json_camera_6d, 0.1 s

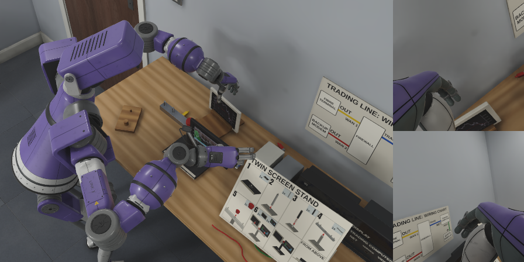R 141 63 1390, 60 -3 80, 80 11 -59, 58, tips 15 11 124, 24 83 126, 6 84 125, -10 40 66. L 125 -145 1810, -4 64 77, -76 48 -44, 66, tips 15 -6 124, 21 -87 126, 4 -88 125, -13 -88 122. Base. Camera 2320, 3 -64 -77
{"right": {"position": [0.141, 0.063, 1.390], "rotation": [0.067, -0.994, -0.091, 0.801, 0.108, -0.589], "gripper": 0.058, "thumb": [0.015, 0.011, 0.124], "index": [0.024, 0.083, 0.126], "middle": [0.006, 0.084, 0.125], "ring": [-0.010, 0.040, 0.066]}, "left": {"position": [0.125, -0.145, 1.810], "rotation": [0.648, 0.601, -0.467, -0.760, 0.480, -0.438], "gripper": 0.066, "thumb": [0.015, -0.006, 0.124], "index": [0.021, -0.087, 0.126], "middle": [0.004, -0.088, 0.125], "ring": [-0.013, -0.088, 0.122]}, "base": [0.000, 0.000, 0.000]}

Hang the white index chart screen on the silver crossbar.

{"right": {"position": [0.141, 0.063, 1.390], "rotation": [0.067, -0.994, -0.091, 0.801, 0.108, -0.589], "gripper": 0.058, "thumb": [0.015, 0.011, 0.124], "index": [0.024, 0.083, 0.126], "middle": [0.006, 0.084, 0.125], "ring": [-0.010, 0.040, 0.066]}, "left": {"position": [0.136, -0.157, 1.859], "rotation": [0.635, 0.606, -0.479, -0.772, 0.471, -0.427], "gripper": 0.066, "thumb": [0.015, -0.007, 0.124], "index": [0.021, -0.088, 0.126], "middle": [0.004, -0.088, 0.125], "ring": [-0.013, -0.087, 0.122]}, "base": [0.000, 0.000, 0.000]}
